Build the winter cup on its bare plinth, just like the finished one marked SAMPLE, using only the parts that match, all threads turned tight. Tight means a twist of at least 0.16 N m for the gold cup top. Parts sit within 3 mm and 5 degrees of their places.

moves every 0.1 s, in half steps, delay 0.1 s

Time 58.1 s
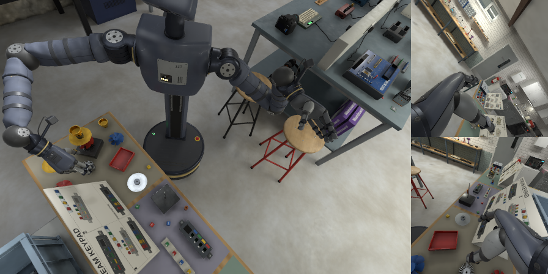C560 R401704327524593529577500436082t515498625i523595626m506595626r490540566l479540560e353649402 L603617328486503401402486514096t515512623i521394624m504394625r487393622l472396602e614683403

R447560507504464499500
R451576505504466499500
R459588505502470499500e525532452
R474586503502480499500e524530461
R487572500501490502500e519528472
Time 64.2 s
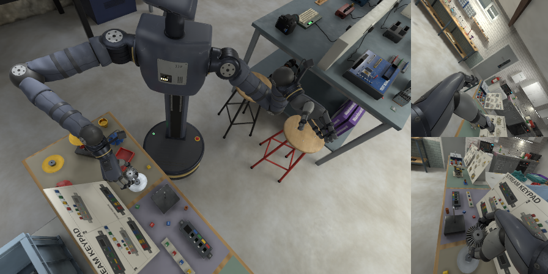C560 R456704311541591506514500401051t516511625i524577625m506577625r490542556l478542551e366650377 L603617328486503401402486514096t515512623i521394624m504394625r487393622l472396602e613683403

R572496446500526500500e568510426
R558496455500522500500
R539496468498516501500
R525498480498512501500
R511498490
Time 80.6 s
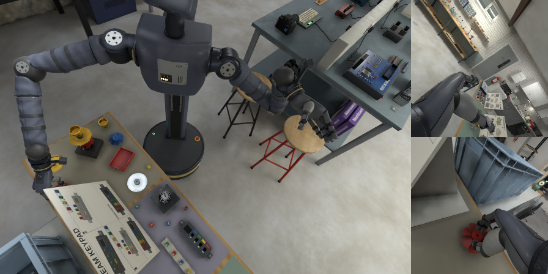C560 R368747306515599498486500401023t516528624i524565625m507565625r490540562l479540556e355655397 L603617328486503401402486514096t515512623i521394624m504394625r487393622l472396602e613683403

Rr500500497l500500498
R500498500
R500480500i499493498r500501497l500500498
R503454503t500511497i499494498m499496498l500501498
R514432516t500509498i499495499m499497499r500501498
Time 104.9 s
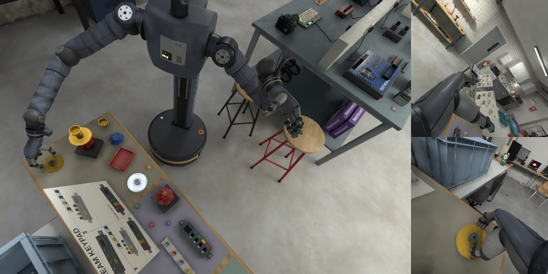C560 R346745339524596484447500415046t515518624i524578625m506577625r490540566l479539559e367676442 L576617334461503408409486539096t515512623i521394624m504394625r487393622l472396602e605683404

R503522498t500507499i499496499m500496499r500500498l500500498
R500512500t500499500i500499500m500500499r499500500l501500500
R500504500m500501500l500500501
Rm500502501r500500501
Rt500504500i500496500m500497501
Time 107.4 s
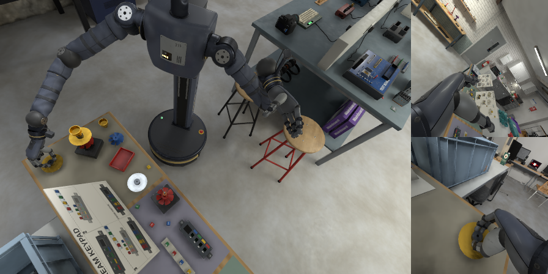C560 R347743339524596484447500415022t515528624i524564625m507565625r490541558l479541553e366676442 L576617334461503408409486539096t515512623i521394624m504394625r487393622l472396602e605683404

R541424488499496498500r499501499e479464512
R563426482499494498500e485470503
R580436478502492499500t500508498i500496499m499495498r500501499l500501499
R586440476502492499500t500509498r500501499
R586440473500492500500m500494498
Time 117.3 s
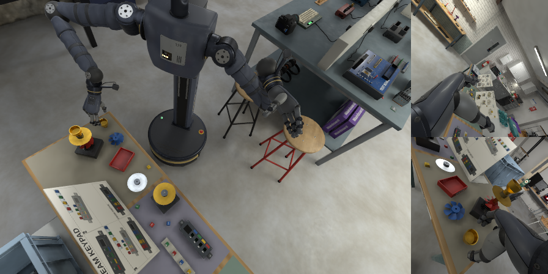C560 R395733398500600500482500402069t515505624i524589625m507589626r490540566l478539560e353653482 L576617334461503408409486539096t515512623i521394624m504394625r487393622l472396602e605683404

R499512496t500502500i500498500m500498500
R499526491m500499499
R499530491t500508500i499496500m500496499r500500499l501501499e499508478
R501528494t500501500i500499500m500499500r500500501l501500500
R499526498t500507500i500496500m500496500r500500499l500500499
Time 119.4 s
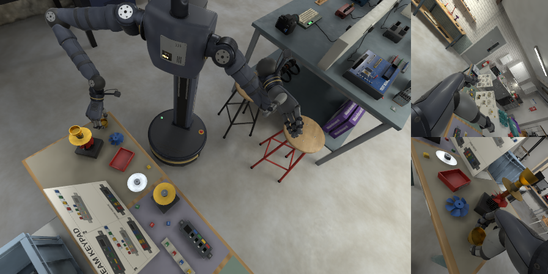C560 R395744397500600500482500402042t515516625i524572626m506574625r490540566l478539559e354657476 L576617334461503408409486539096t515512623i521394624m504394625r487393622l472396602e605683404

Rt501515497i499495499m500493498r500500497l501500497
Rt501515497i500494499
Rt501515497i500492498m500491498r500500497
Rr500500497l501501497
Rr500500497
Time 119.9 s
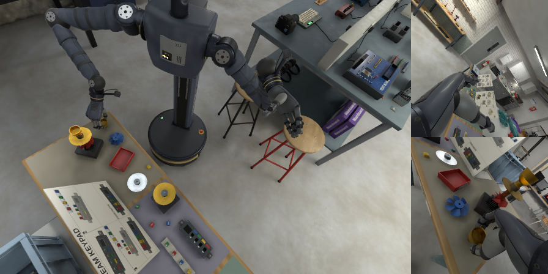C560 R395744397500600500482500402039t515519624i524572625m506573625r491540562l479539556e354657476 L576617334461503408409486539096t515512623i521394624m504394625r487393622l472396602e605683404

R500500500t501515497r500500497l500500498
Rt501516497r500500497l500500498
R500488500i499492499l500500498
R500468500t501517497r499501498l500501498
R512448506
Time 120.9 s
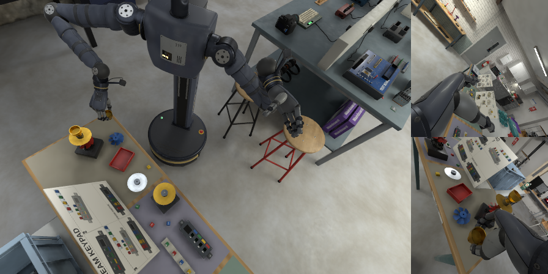C560 R407723399500600499485500401039t515519624i524572626m506573625r490541557l478541551e353653477 L576617334461503408409486539096t515512623i521394624m504394625r487393622l472396602e605683404

R508432431500492500500e499482447
R500430424500492500500e502482444
R501432428500492500500e504480446
R501434433500492500500
R500442441500494500500
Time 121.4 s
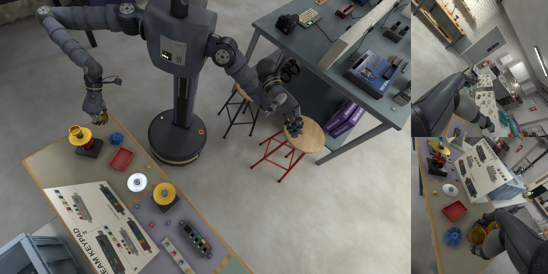C560 R408705380500600500493500400039t515519624i524572626m506573625r490543556l478541551e353648463 L576617334461503408409486539096t515512623i521394624m504394625r487393622l472396602e605683404

R501456453500494500500
R501472470
R499486488
hold
hold
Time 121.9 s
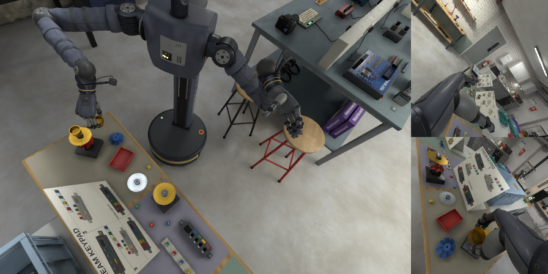C560 R408698373500600500496500400039t515519624i524572626m506573625r490543556l478541551e354646457 L576617334461503408409486539096t515512623i521394624m504394625r487393622l472396602e605683404

hold
B501500503
B503500513
B506500526
R503500498 L504502499 B508500539
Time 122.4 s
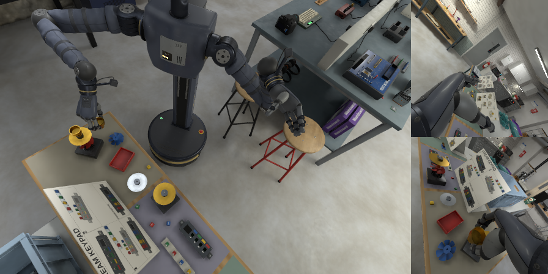C560 R412698368500600500500500400039t515519624i524572626m506573625r490543556l478541551e355646450 L581616337465503406407486534096t515512623i521394624m504394625r487393622l472396602e608683408

B511500549
R503500498 B513501558
R504500498 B514501563
L501500502 B515501567
B515501569
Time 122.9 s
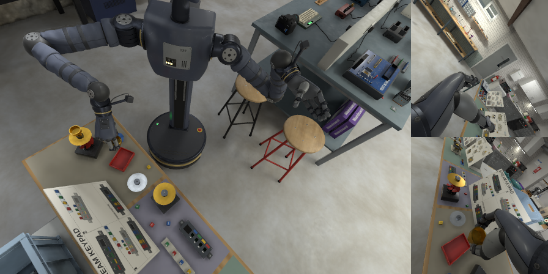C560 R438698344500600500523500403039t515519624i524572626m506573625r490543556l478541551e363646410 L610617354488503401402486512096t515512623i521394624m504394625r487393622l472396602e618684429

B514501569
B513501566
B512501560
B510501551
L498498500 B508501540
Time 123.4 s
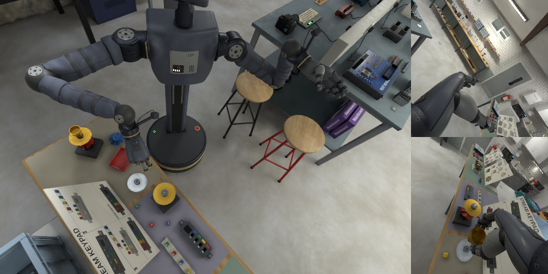C560 R469698327500600500546500411039t515519624i524572626m506573625r490543556l478541551e380646374 L634617377511503401402486488096t515512623i521394624m504394625r487393622l472396602e624684452

B505500527
R496498500 L498498500 B502500514
R494498502 L496498498
hold
hold
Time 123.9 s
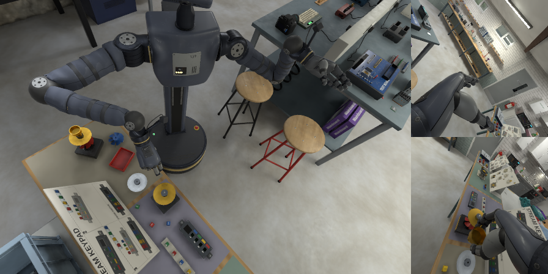C560 R475698325500600500550500413039t515519624i524572626m506573625r490543556l478541551e384646367 L637617382516503401402486484096t515512623i521394624m504394625r487393622l472396602e624683457

hold
hold
hold
hold
hold
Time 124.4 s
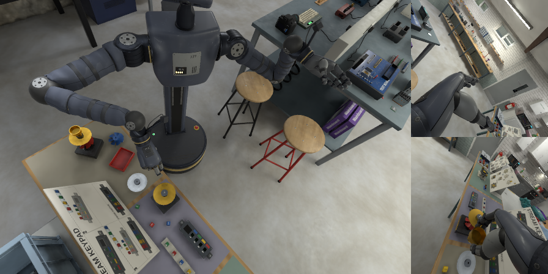C560 R476698325500600500550500414039t515519624i524572626m506573625r490543556l478541551e385646367 L638617383516503401402486483096t515512623i521394624m504394625r487393622l472396602e624683457

hold
R499500480
R498502458
R497502438
R497504428
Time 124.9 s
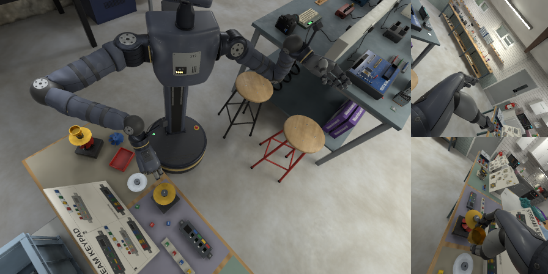C560 R475699317500600500550500414039t515519624i524572626m506573625r490543556l478541551e387646365 L638617383516503401402486483096t515512623i521394624m504394625r487393622l472396602e624683458

R495504432
R495502442
R498500458
R499500472
R499498486
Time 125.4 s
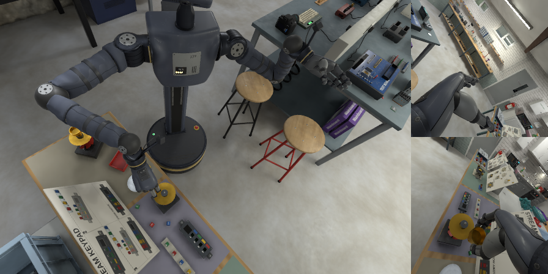C560 R475700303500600500550500414039t515519624i524572626m506573625r490543556l478541551e391647362 L638617383516503401402486483096t515512623i521394624m504394625r487393622l472396602e624683457

hold
R500498500
hold
hold
R522502497e515496487
R542504492e533498475
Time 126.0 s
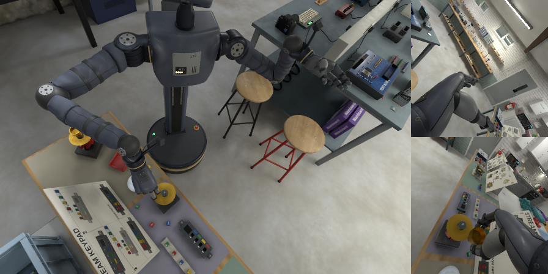C560 R476700302500600500550500414039t515519624i524572626m506573625r490543556l478541551e392647360 L637617383516503401402486483096t515512623i521394624m504394625r487393622l472396602e624683457

R550504490e537498472
R546504492
R534502494
R520502497
R508504500
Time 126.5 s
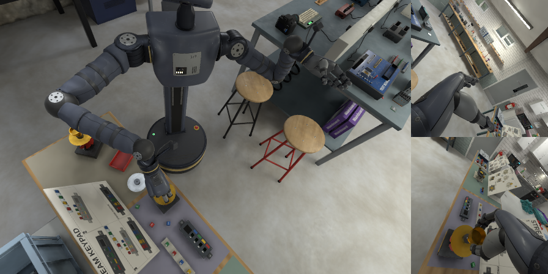C560 R487701300500600500550500414039t515519624i524572626m506573625r490543556l478541551e401647355 L638617383516503401402486483096t515512623i521394624m504394625r487393622l472396602e625683457

R500506500t502517497i498491498m499492498
R500510500
R500510500
R500510500
R500510500
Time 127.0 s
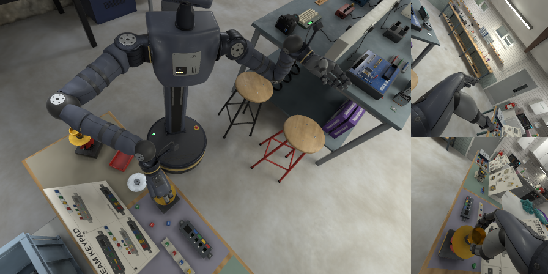C560 R487703300500600500550500414039t516519624i523572626m505573625r490543556l478541551e401648354 L638617383516503401402486483096t515512623i521394624m504394625r487393622l472396602e625683457

hold
hold
hold
R498502500500540500500t501521496i499490498m500491498
R498502500500578500500t502529492i499486496m500488496
R500502500500592500500t502529492m500487496e557506471
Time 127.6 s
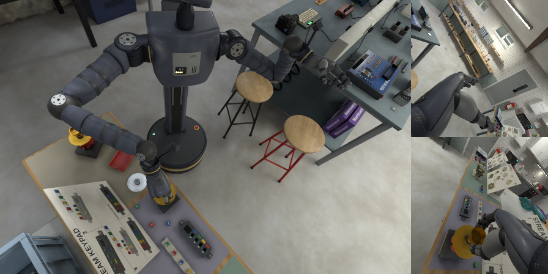C560 R487704300500600500532500405038t516519625i524572625m505572625r490543556l478541551e405650352 L638617383516503401402486483096t515512623i521394624m504394625r487393622l472396602e625683458

R500502500500594500500t502530491i498484495m500485495
R498502500500594500500i498484496e573504471
R498502500502592502500
R498502500502592502500
R500502502502594502500e585494480
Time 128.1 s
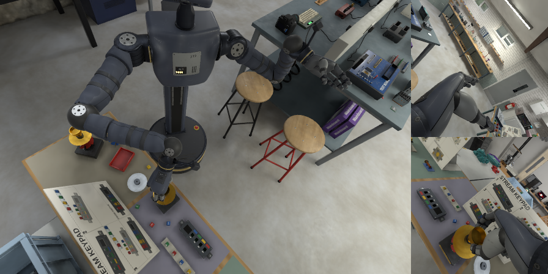C560 R487704300501600500447500415037t515520624i525571625m506572625r490543556l478541551e424652345 L638617383517503401402486483096t515512623i521394624m504394625r487393622l472396602e624683458

R500504502502592502500e585460482
R500502502500586502500t502523495i498488498m500489497e577444487
R500502502500552500500t501508499i499496499m500496499e546460496
Rt500499500i500501500m500501500
Rt500498500i500502500m500502500
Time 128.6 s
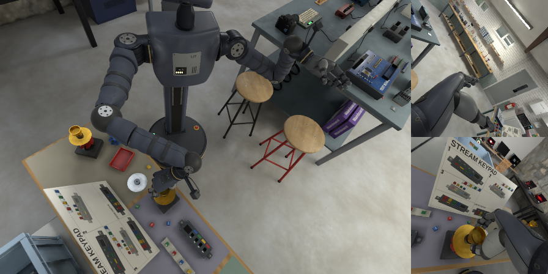C560 R487704300500600500406500467039t515519624i525572625m506573626r490543556l478541551e439643343 L638617383516503401402486483096t515512623i521394624m504394625r487393622l472396602e624683457

R498502500t500497500i500502500m500502500
R500500500500500500500t500496500i500503500m500504500
Rt500495500i499506500m500505500r500500503l500500503
Rt500497500r500499504l500499503
R498500498500496500500t500499500i499503500r500498507l501498506e500490500
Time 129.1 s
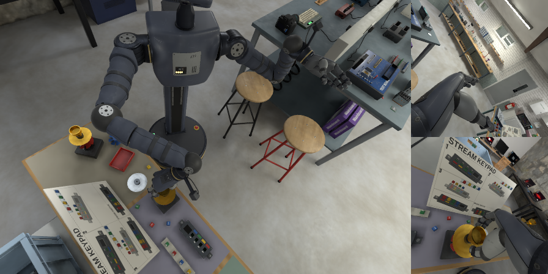C560 R487704300500600500406500467051t515513625i524578625m506579626r490543558l478541552e440643343 L638617383516503401402486483096t515512623i521394624m504394625r487393622l472396602e624683457

R498498498500462500500r500499504l500499504e476466503
R500498500500420500500t500501500r500501503l500500503e446458506
R500500502500396500500r500500502l500500502
R498500502500390498500
R498500500500390498500
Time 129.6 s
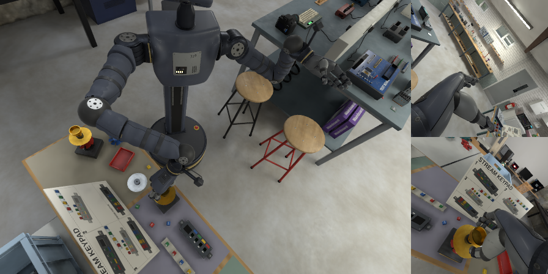C560 R487705300500600500442500418052t515514625i524580625m506580626r490541564l478540558e424636345 L638617383516503401402486483096t515512623i521394624m504394625r487393622l472396602e624684457

R500498498500392500500r500499501l500500501
R502498500500392500500e415498534
R502498500500394498500r500499501
R500498500500406498500l501499501
R500498500500422498500e469496517
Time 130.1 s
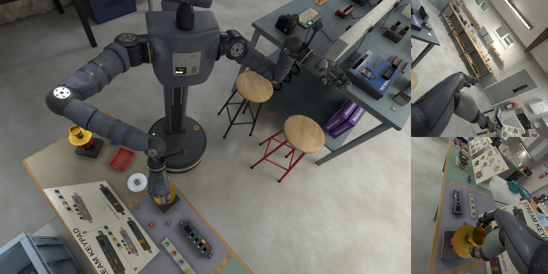C560 R487704300499600500539501408051t515514625i524580625m506580626r490540566l478540559e404636353 L638617383516503401402486483096t515512623i521394624m504394625r487393622l472396602e625683457

R500500498500430498500
R500498498500432498500
R500500498502436498500
R500500498500436498500e502540496
R500500498500432500500e510562494 Le500500502
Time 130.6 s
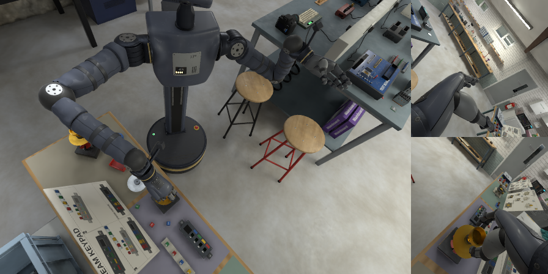C560 R487704300500600500587501450051t515514625i524580625m506580626r490540566l479539560e402640354 L638617383516503401402486483096t515512623i521394624m504394625r487393622l472396602e625683457

R500500500500422500500e524576489
R500500502500412500500e543566482
R500500500500404500500
R502500500500396500500t500502500i500498500m500498500
R502500500500390500500t500505500i500495500m500495500
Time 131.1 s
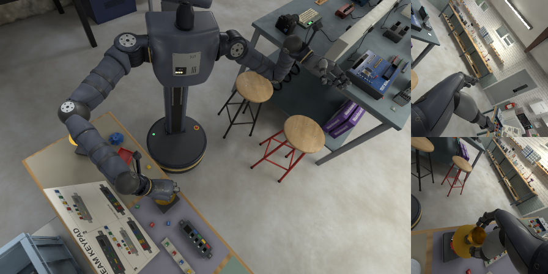C560 R487704300500600500596500528051t515514625i524580625m506580626r490540566l479539560e416654348 L638617383516503401402486483096t515512623i521394624m504394625r487393622l472396602e625683458

R502500500500390500500t500505500i500495500m500495500e631488468
R500496502500422502500t500505500i500495500m500494500
R500496502498468502500t500499500i500495500m500495500
R498498500498492502500t500506499i500498500m500498499l500500499
R498498500498500502500t501516497i499495499m500495498r500501498l500500498
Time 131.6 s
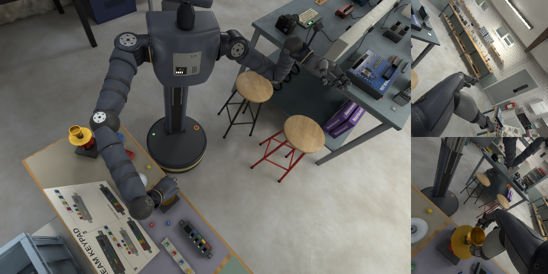C560 R487704300502600500558499581042t515516625i524573626m506572626r490540566l479539560e435653344 L638617383516503401402486483096t515512623i521394624m504394625r487393622l472396602e624683458

R500500498498534504500t502527493i499490497m500491496r500500497l500500497
R500500498500578502500t503529493i499487497m500488496r500500497l501500497e407506516
R498498500500602500500t502529492i499485497m500487496r500500497
R498498502500610500500r500500497l501501497
R500500502500604498500t503529492r500500497e402488538
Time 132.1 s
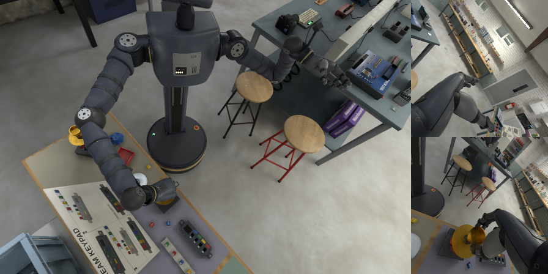C560 R487704300499600500593501536038t514519624i524572625m506572625r491540562l479539556e413654349 L638617383516503401402486483096t515512623i521394624m504394625r487393622l472396602e625683458

R500498500498592498500r500500497l500500498
R500500500498584500500t505527493i498487497r499501497l500500498e445466526
R500500502500578500500t505525494i498488497m499488497
R500500502500574500500t505523494i498489497m499489497l500501498
R502500502500572500500t505522495i498490497m500490497r500501499e492468502
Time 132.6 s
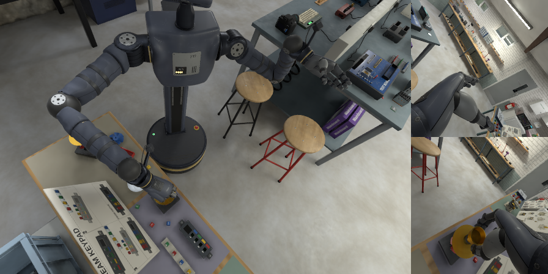C560 R487704300500600500589500455038t513519624i524572625m506572625r490541558l479540552e400646355 L638617383516503401402486483096t515512623i521394624m504394625r487393622l472396602e624683458

R502500502500572502500t505521496i498490498l500501499
R502500502500572502500t505523495i499489498r500501499
R502500502498574502500t505526493i499487497m500488496r500501499l500501499
R502500500498586502500r500501499e539492478
R502500500500598502500t505525494r500501499
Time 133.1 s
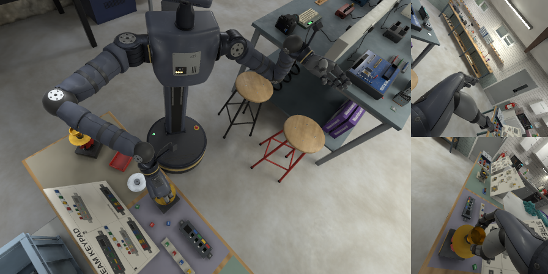C560 R487704300501600501539500408038t515519624i524572625m506572625r490542556l478541551e404642353 L638617383516503401402486483096t515512623i521394624m504394625r487393622l472396602e625683458

R502500500500606502500t505526493
R504500500500610502500e590504464
R504500500500610502500
R504500500500610504500
R504500500500610504500e603498479 Le500498500
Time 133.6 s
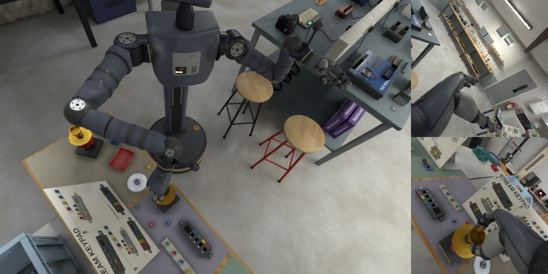C560 R486704300502600500443501418038t515519624i524572625m506571625r490543556l478542550e426645344 L638617383516503401402486483096t515512623i521394624m504394625r487393622l472396602e625683458

R504500500500606504500t504521496i498490498m499491498e600468488 Le500502500
R504498498500568502500t502508499i499496499m500496499e566464495
Rt500499500i500501500m501500500
Rt500498500i501501500m501501500
Rt500496500i500502500m500502500
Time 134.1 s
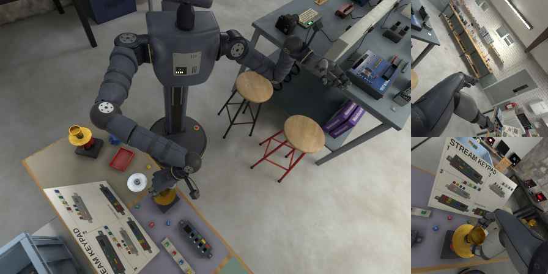C560 R487704300501600500406500466041t515518624i524574625m506574625r490543556l478542550e440640343 L638617383516503401402486483096t515512623i521394624m504394625r487393622l472396602e625683458

Rt500496500i500503500m500503500
Rt500496500i500505500m500506500r500498503l500499501
R500500500t500498500r500498506l500498505
R498500500500488502500m500502500r500499505l500499504e496492500
R498500500500446500500r500500503l501499506
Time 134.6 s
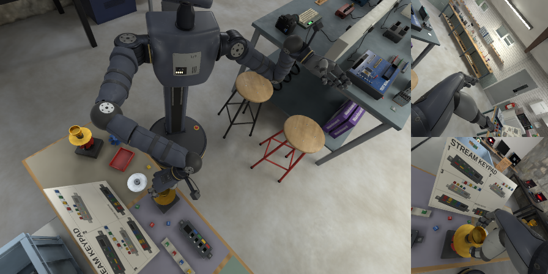C560 R487704300500600500407500464052t515513624i524579625m507580625r490541560l478540554e440639343 L638617383516503401402486483096t515512623i521394624m504394625r487393622l472396602e624683458

R498500500500408500500t500501500r500500502e428476509
R498500500500392500500r500500502l501499504
R500498500502390500500r500500502l500500502e407480522
R500498500502390500500r500500502
R500500500500392498500r500500502e409494532
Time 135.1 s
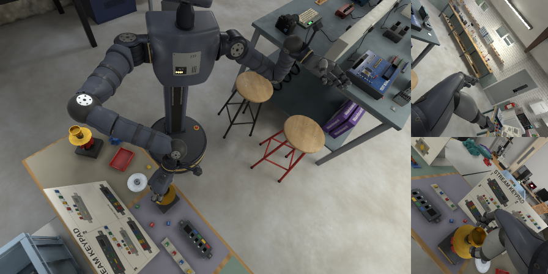C560 R487704300499600501469501405051t515514624i524580625m507580625r490541564l479539559e418634347 L638617383516503401402486483096t515512623i521394624m504394625r487393622l472396602e625683457

R500500502500392498500r500500502
R500498502500396498500e435494531
R500498500500412498500
R500498498502428498500
R500500498502436498500e488500507
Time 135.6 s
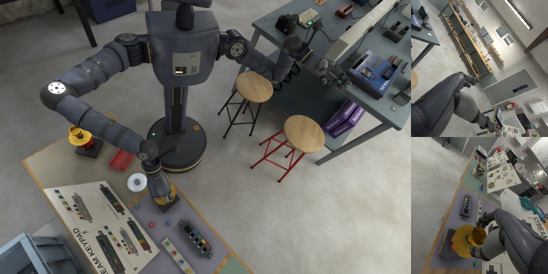C560 R487704300499600500558501419051t515514624i524580625m507580625r490541566l479539560e403633354 L637617383516503401402486483096t515512623i521394624m504394625r487393622l472396602e624683458

R500498496500438498500
R500498496500438498500e496536498
R500500500500438498500e498558496
R498500500500432500500e508572494 Le500500498
R500500500500420500500e526580489
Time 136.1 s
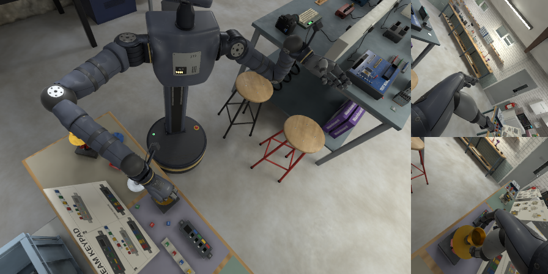C560 R487704300499600501594501465051t515514624i524580625m507580625r490541566l479539560e403644353 L638617383516503401402486483096t515512623i521394624m504394625r487393622l472396602e624683457

R500502500500410500500e553570478
R500502500500402500500
R502500500500394500500t500503500i500497500m500496500
R502500500500390500500t500505500i500495500m500495500
R502498500500394500500t500505500i500495500m500495500
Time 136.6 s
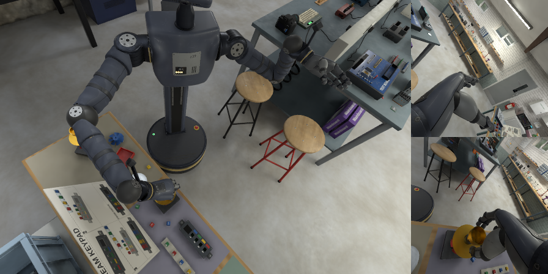C560 R487705300500600500585500552048t515515624i524578625m507577625r490541566l479539560e425654345 L638617383516503401402486483096t515512623i521394624m504394625r487393622l472396602e624684457

R502496500500432502500t500501500i500495500m500495500
R500496502500474502500t500499500i500495500m500496500
Rt500507499i499498500m500498499
R498498498498504502500t501519497i499494499m500494498r500500497l500500498
R500500498498542504500t502529493i499490497m499489496l501500497e446494508
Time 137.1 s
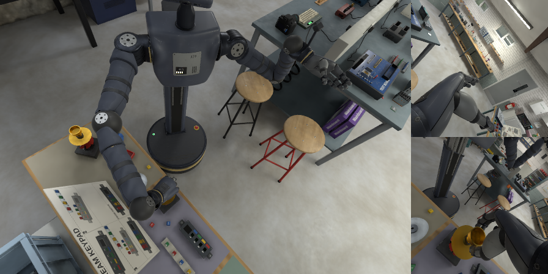C560 R487704300501600501557499582041t515517624i524572625m506572625r490541566l479539559e436653344 L638617383516503401402486483096t515512623i521394624m504394625r487393622l472396602e624684457

R500500498498586502500t503528493i499488497m499488496r500500497
R500500500498606500500t502530492i498485496m499486495r500500497l501501497
R498498500498608500500
R500498500500602500500t503529492r500500497l500500498e410490536
R502500500500594498500i498486497m500486496r500500497l500500498
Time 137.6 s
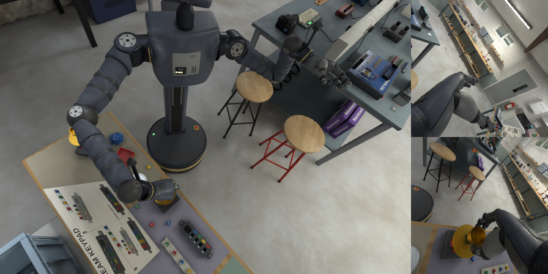C560 R487704300499600500599501513037t514519624i524572625m505571625r491541561l479540555e408653351 L637617383516503401402486483096t515512623i521394624m504394625r487393622l472396602e624684457

R500500500498586498500t504528492i498487497m500487496l500500498
R500498500498578500500t504527493m500488497r499501498l500501498e467470515
R502500500500574500500t503525494i498488498m500489497r499501498l500501498
R502500502500574500500t503523495i499489498
R500500502500576502500t503522495i499490498m501490497r500501499l500501499e504500498
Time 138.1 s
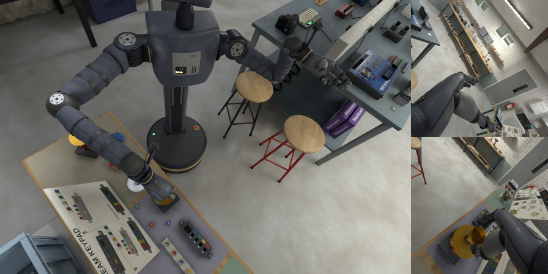C560 R487704300500600501580500440038t514519624i524572625m505571625r490541557l479541552e399647355 L638617383516503401402486483096t515512623i521394624m504394625r487393622l472396602e624684457

R502500500500578502500t504519496i499491498m501492497
R502500500498586502500t504517497i498492499m500492498r500502499
R502500500498598502500t504516497e551498472
R502500500500606502500t504517496i499491498m500491497
R502500500500608504500t504517497i499491498
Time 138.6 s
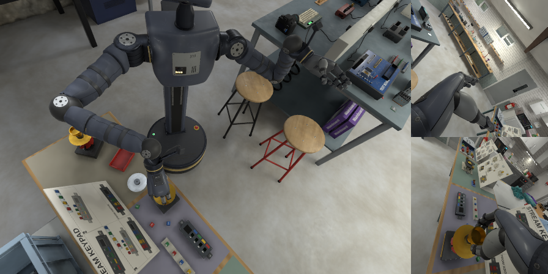C560 R487704300501600500511500401038t514519624i523572626m506572625r490543556l478542551e409649350 L637617383516503401402486483096t515512623i521394624m504394625r487393622l472396602e624684457

R502500500500610504500t504518496
R502500500500612504500t505523495i498489498m500489497e605508469
R502500500502612502500t505525494i498488497e603492475
R504500500502610502500t505526494m500488496e601472481
R504500500500584504500t502513498i499494499m500494498e582462488
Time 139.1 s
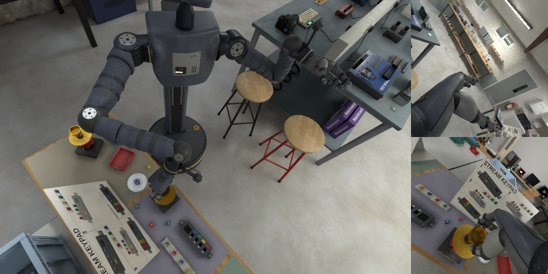C560 R486705300501600500420501441038t514519624i523572625m506571625r490543556l478542551e434648343 L638617383517503401402486483096t515512623i521394624m504394625r487393622l472396602e624683457

R502498500500540504500t500499500i501500500m500499500
Rt500498500i500501500m500501500e516484497
Rt501497500i500502500m500502500
Rt501496500i499503500m500503500
Rt501495500i500506500m500506500r500499502l500499501
